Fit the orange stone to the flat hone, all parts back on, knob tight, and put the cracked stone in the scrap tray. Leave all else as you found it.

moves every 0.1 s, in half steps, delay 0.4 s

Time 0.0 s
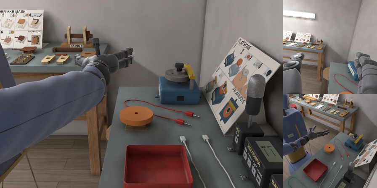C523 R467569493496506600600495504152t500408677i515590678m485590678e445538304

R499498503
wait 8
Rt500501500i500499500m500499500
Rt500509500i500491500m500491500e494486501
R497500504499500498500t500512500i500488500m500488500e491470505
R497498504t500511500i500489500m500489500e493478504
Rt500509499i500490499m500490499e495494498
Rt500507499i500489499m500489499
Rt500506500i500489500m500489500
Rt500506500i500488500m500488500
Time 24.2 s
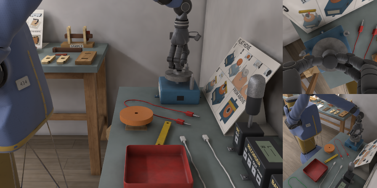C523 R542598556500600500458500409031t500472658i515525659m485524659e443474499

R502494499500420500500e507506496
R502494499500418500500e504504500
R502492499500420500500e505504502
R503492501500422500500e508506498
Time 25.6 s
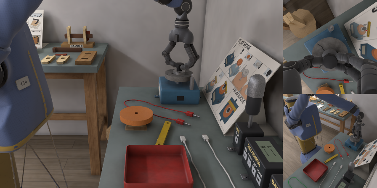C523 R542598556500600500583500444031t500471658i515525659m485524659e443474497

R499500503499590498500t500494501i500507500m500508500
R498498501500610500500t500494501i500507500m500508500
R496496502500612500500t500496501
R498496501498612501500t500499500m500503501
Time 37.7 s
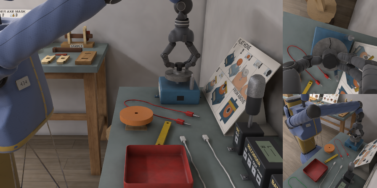C523 R542598556500600500598500519039t500468659i515530661m485530660e475507471

R498498501500460500500t500506498i500495497m500496498
R498496501500422500500t500513495i500490495m500492496e488480511
R496494502500404500500t500516493i500487494m500490495
R497492504500400500500t500515493i500487494m500489495
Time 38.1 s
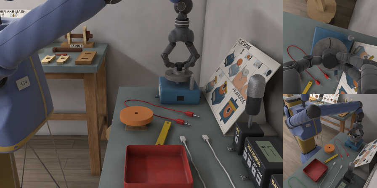C523 R542598556500600500598500519035t500468659i515526661m485525661e475507471

R499492503500398500500e478470518
R497490504500396500500t500515493i500485494m500488495e476468519
R497490504500398500500e476468519
R496490502502394499500e474466520
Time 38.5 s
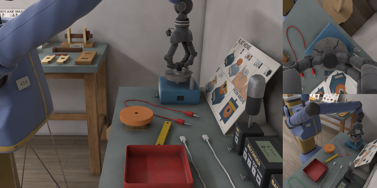C523 R542598556500600500572500569031t500471658i515525660m485524659e472503472

R496492502502394499500e472466521
R498492501500394500500
R496492502499392498500
R496492502501390497500
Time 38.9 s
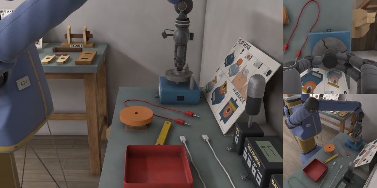C523 R542598556499600500503500600031t500471658i515525660m485524660e467496476

R498492501502388499500e467468528
R497492499500388500500
R498492501500388500500
R500492500500388500500
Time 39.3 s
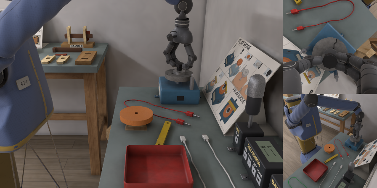C523 R542598556500600499430500571031t500471659i515525660m485524660e461488480

R499494498502388499500
R500494500502388499500e469476536
R499494498500390500500
R500494500500402500500
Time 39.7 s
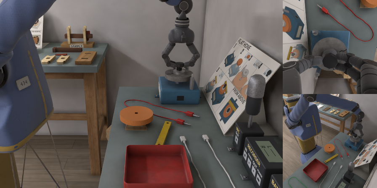C523 R542597556500600500400499495030t500471658i515525660m485524660e453481487

R502494499502416499500
R502494499502420499500e492498515
R502494499500420500500e501504506
R502494499500420500500e505506502
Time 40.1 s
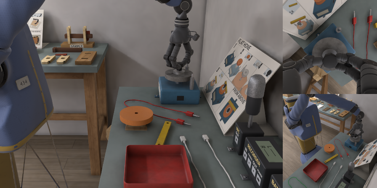C523 R542597556500600499436499423030t500471658i515525660m485524660e446475495

R502494499501420502500e508504498
R502494499500420500500e509504500
R503494501500420500500e508506498
R503494501500422500500e508508498
